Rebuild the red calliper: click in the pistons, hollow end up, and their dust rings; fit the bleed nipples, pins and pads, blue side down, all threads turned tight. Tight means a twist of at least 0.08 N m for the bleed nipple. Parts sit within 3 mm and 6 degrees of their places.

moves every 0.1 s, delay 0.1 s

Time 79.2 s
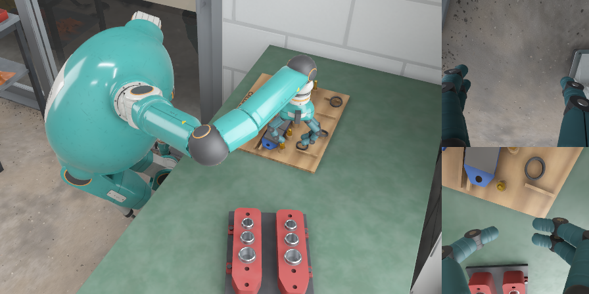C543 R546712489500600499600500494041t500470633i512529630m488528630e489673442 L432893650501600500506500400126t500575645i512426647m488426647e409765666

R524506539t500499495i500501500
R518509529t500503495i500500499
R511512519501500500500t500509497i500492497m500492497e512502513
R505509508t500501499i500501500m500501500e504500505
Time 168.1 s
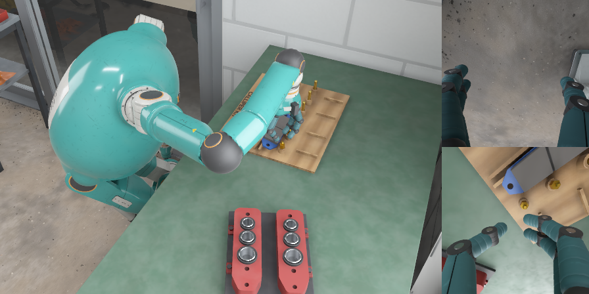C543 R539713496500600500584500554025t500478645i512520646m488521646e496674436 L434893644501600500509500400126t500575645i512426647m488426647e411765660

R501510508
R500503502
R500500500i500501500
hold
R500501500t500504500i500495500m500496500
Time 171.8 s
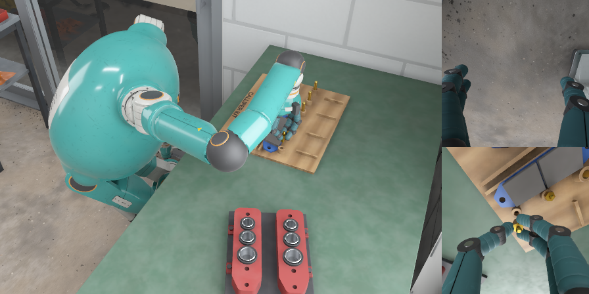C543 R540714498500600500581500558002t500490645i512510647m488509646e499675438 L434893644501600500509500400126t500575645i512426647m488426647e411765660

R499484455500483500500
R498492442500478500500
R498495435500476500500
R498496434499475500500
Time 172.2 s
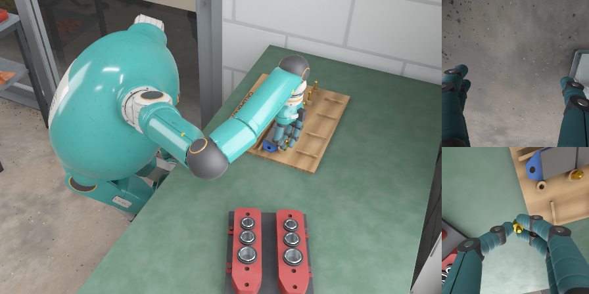C543 R539707481500600501567499574002t500490645i512510647m488509646e489673432 L434893644501600500509500400126t500575645i512426647m488426647e411765660

R498496434499474500500
R498497433499474500500
R498498433499474500500
R498500434499474500500
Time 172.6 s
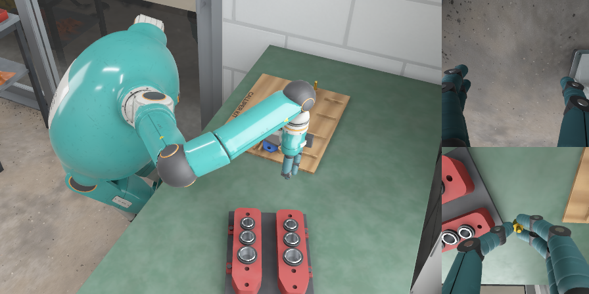C543 R538706449500600501531499595002t500490645i512510647m488509646e473672425 L434893644501600500509500400126t500575645i512426647m488426647e411765660

R498501434499474500500
R498502434499474500500
R498503434499474500500
R498505434499474500500
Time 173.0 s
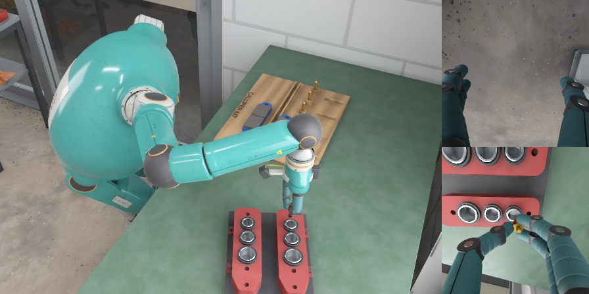C543 R536706421500600501493499600002t500490645i512510647m488509646e466671424 L434893644501600500509500400126t500575645i512426647m488426647e411765660

R499506434499474500500
R499506437499476500500
R500506445499478500500
R500507455499481500500
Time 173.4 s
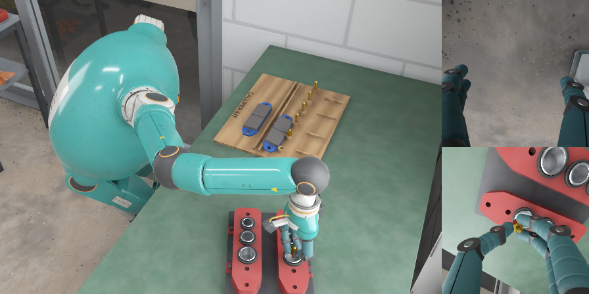C543 R535708393500600501459499591002t500490645i512510647m488509646e471673424 L434893644501600500509500400126t500575645i512426647m488426647e411765660

R500512471498487500500e517503505
R501514485498493500500e506500502
R501508494
hold
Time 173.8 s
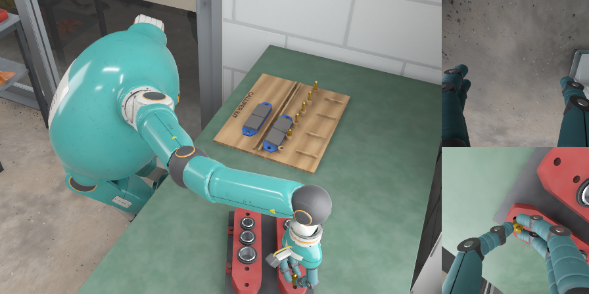C543 R535713382500600500445499583002t500490645i512510647m488509646e479675427 L434893644501600500509500400126t500575645i512426647m488426647e411765660

R501500500
hold
R501500500500499500500
R502502501500496500500
R502503502500494500500
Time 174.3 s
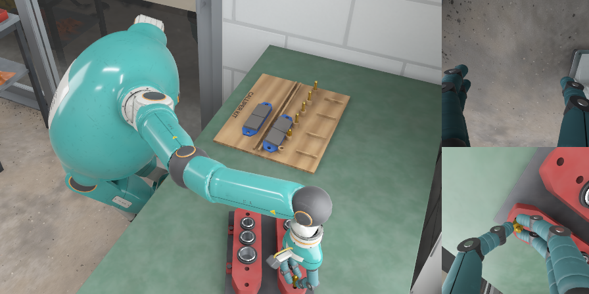C543 R535713381500600500445500583002t500490645i512510647m488509646e479675427 L434893644501600500509500400126t500575645i512426647m488426647e411765660

R501503501500494500500
R501503501500493500500
R501504500500493500500
R500505500500494500500
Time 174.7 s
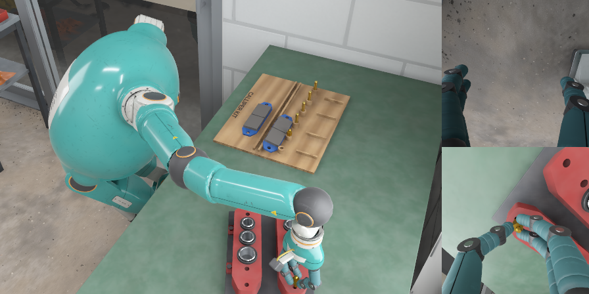C543 R536714382500600500437500577002t500490645i512510647m488509646e479675426 L434893644501600500509500400126t500575645i512426647m488426647e411765660

R500506500501495500500
R500506500
R501508500500499500500t500508497i500489495m500495498
R501500500
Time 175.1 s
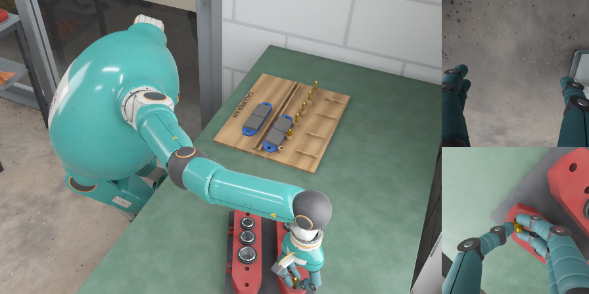C543 R535716382500600501431500573001t500491644i512510647m488509646e479676426 L434893644501600500509500400126t500575645i512426647m488426647e411765660

hold
R501500500
hold
hold
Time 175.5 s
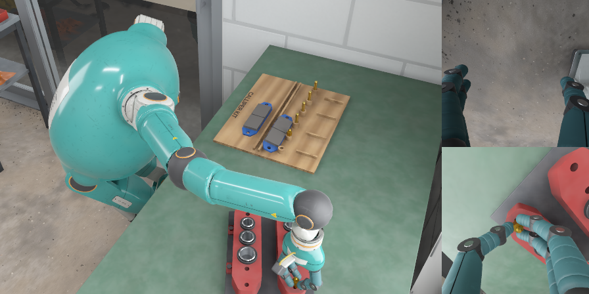C543 R536716382500600500431500573001t500490645i512509647m488508646e479676426 L434893644501600500509500400126t500575645i512426647m488426647e411765660

hold
R500497500500505500500
R500495500500509500500
R500494500500511500500
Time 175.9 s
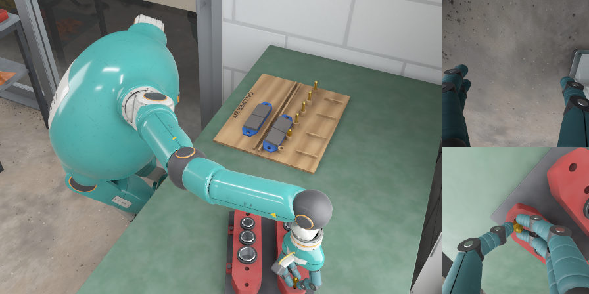C543 R535715382500600500433500574001t500490645i512509647m488508646e479676426 L434893644501600500509500400126t500575645i512426647m488426647e411765660

R500494500500511500500
R500496500500507500500
hold
hold
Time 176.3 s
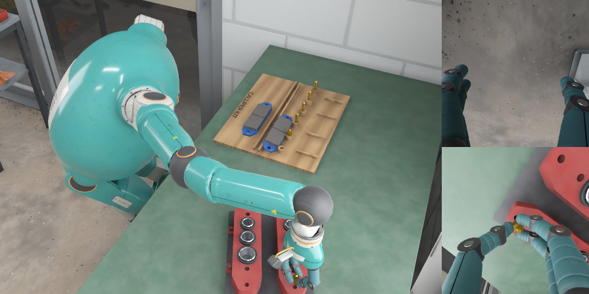C543 R536713382500600500444500583001t500490645i512509647m488508646e480675427 L434893644501600500509500400126t500575645i512426647m488426647e411765660

hold
R499502500500497500500
R499505500499493499500
R499506500499491499500
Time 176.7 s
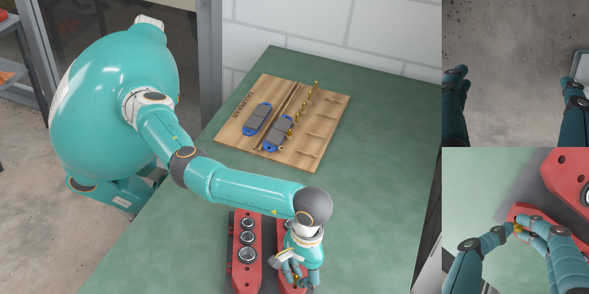C543 R535714382500600500442500581001t500490645i512509647m488508646e479675427 L434893644501600500509500400126t500575645i512426647m488426647e411765660

R499506500500491500500
R500506500501493500500
R500506499500494500500
R500505499
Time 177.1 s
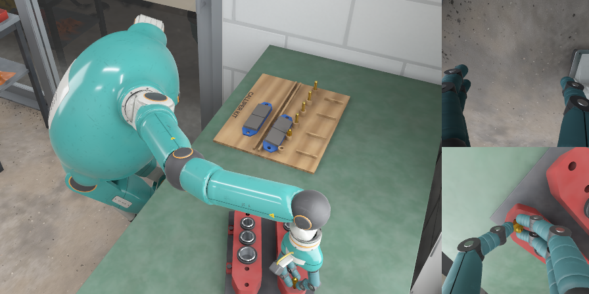C543 R535716382500600500433500574001t500490645i512509647m488508646e477676426 L434893644501600500509500400126t500575645i512426647m488426647e411765660

R500505500
hold
R499501500t500509496i500492497
hold
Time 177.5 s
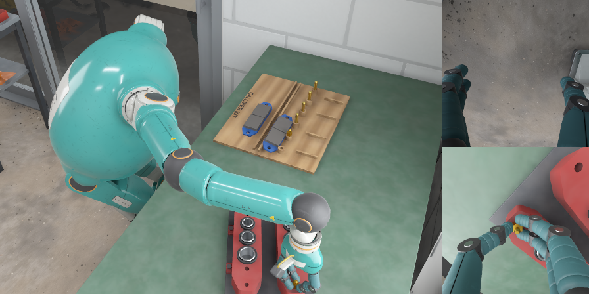C543 R535718382500600500431501573002t500489645i512508646m488508646e476676425 L434893644501600500509500400126t500575645i512426647m488426647e411765660

hold
R499500500501523500500t500511495
R499500499501546500500i500492497m500494498
R499500499501555500500t500512494
R498500499500556500500m500494497
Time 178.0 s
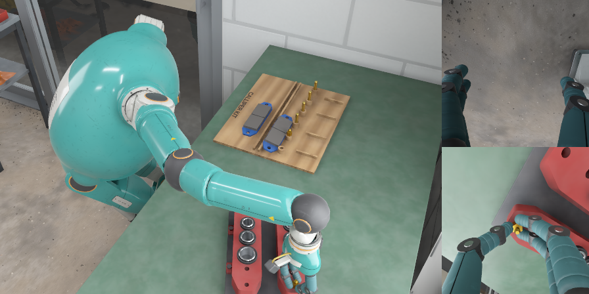C543 R535718382500600500458500591001t500489645i512508646m488509646e477676425 L434893644501600500509500400126t500575645i512426647m488426647e411765660

R498500500500557500500
R498500500500557500500
R498500501500556500500
R498500501500556500500
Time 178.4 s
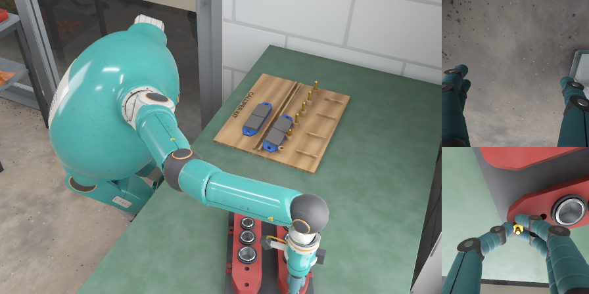C543 R535718382500600500539500592001t500490645i512508646m488509646e476676425 L434893644501600500509500400126t500575645i512426647m488426647e411765660

R499500501500556500500
R499500501500556500500
R499500501500557499500
R499500501500557499500
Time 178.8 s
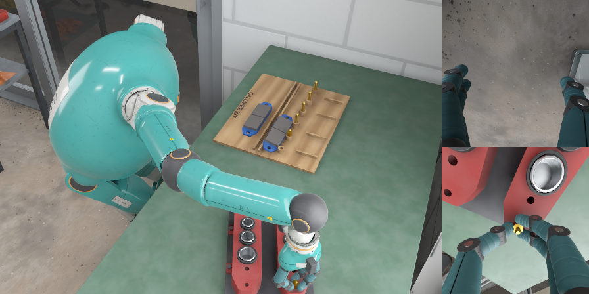C543 R534718382500600500594500534001t500490644i512508646m488509646e475676425 L434893644501600500509500400126t500575645i512426647m488426647e411765660

R500500501500556500500
R500500501500553500500
R500500501500534500500
hold
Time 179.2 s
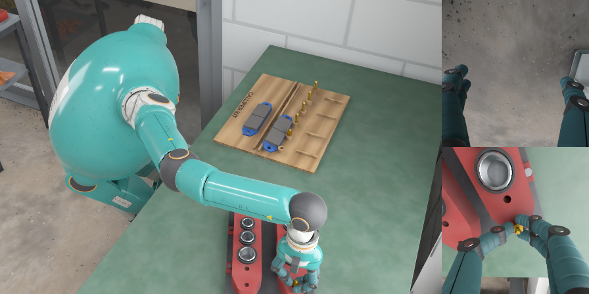C543 R534718383500600500589500455001t500490644i512508646m488509646e474676425 L434893644501600500509500400126t500575645i512426647m488426647e411765660

hold
R499500500500500500500
hold
hold
R500500500500523500500
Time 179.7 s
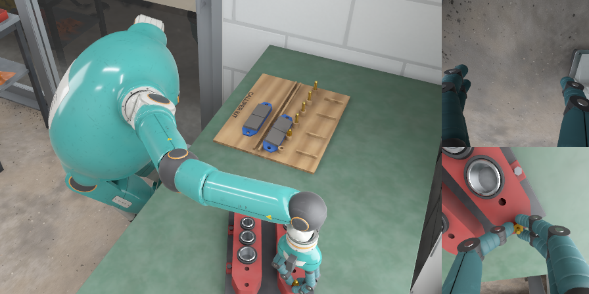C543 R534718383501600500584499445001t500490644i512508646m488509646e474675425 L434893644501600500509500400126t500575645i512426647m488426647e411765660

R500499501500546500500
R501499501500555500500
R501500501500556500500
R501499500500557500500
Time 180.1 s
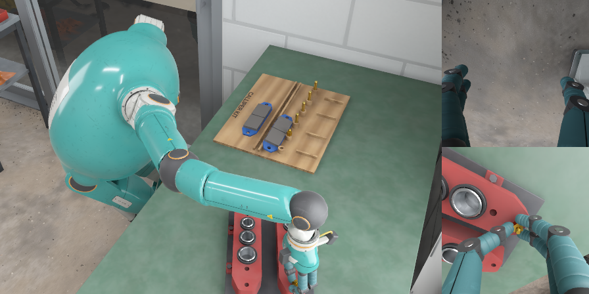C543 R535718383500600500535500406001t500490644i512508646m488509646e474676425 L434893644501600500509500400126t500575645i512426647m488426647e411765660

R501499500500557500500
R501500500500556500500
R501499500500556500500
R500499499500556500500
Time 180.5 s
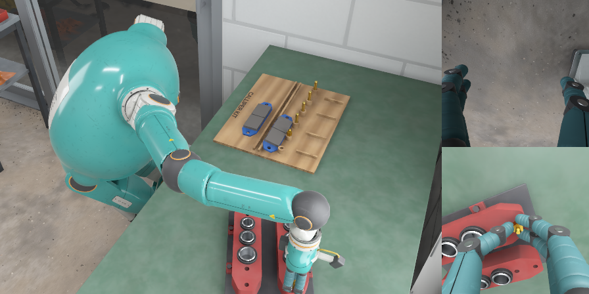C543 R535718383500600499454499411001t500490644i512508646m488509646e475676425 L434893644501600500509500400126t500575645i512426647m488426647e411765660

R500499499500557500500
R500499499500557500500
R500499499500556499500
R499499499500556499500
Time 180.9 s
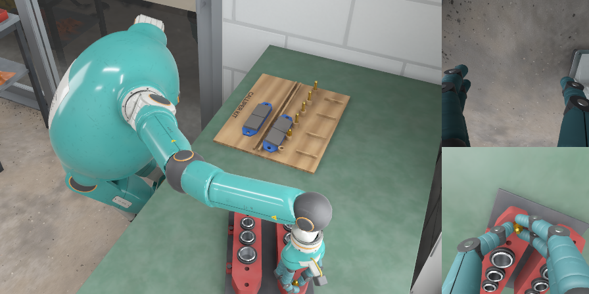C543 R536718383499600500403499474001t500490645i512508646m488509646e477677425 L434893644501600500509500400126t500575645i512426647m488426647e411765660

R499499499500553500500
R499499500500533500500
R499499500500512500500
hold
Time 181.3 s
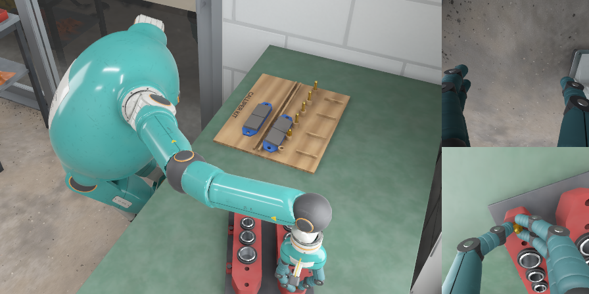C543 R536718382500600500405500532001t500490645i512508646m488509646e478677425 L434893644501600500509500400126t500575645i512426647m488426647e411765660

hold
R500499501500497500500t500509496i500494497m500495498
R500498501500495500500t500503499i500498499m500498499
R500498500500495500500t500499500i500501500m500501500
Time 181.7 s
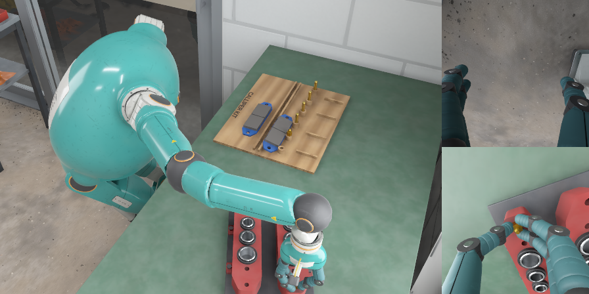C543 R536718382499600500405499532002t500489645i512508646m488509646e478677425 L434893644501600500509500400126t500575645i512426647m488426647e411765660

R499498500500493500500t500498500i500502500m500502500
R499497501500474500500t500497500i500503500m500504500
R499497502501453500500t500496500i500504500m500504500
R499498502501443500500t500493500i500509500m500508501
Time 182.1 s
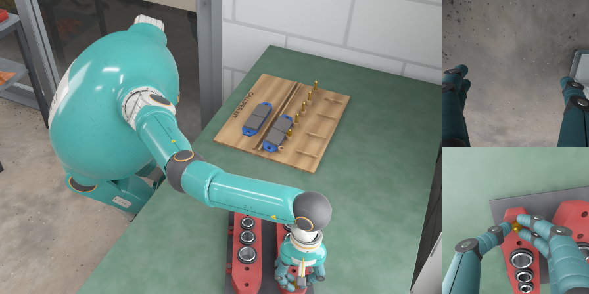C543 R535717382499600500400499504008t500486645i512511647m488512646e478677425 L434893644501600500509500400126t500575645i512426647m488426647e411765660

R500499501500441500500t500493500
R500500501500440500500t500497500i500505500m500504500
R499501501500440500500m500501500
R499500501500441500500
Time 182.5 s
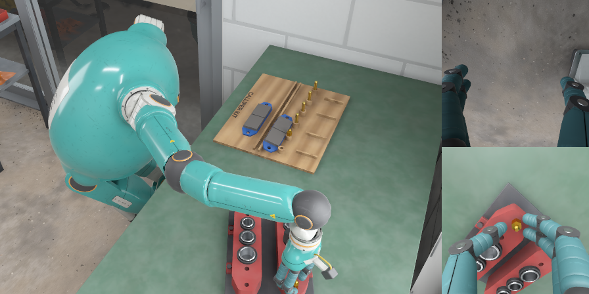C543 R535717383500600500432500426022t500480645i512518647m488518646e477677425 L434893644501600500509500400126t500575645i512426647m488426647e411765660

R498499500500441500500
R499500500500441500500
R499500500500441500500
R499500500500440500500
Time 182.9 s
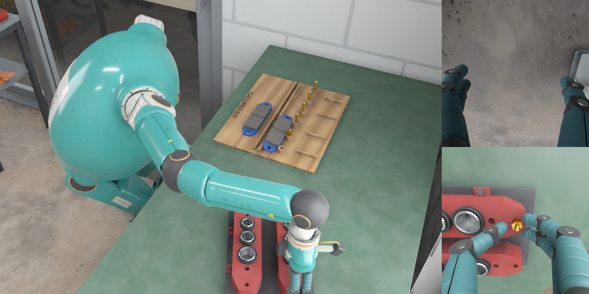C543 R535717383500600500513500401021t500480645i512519647m488518647e475677425 L434893644501600500509500400126t500575645i512426647m488426647e411765660

R499500499500440500500
R499500499500441500500
R500500499500441501500
R500500499500441501500
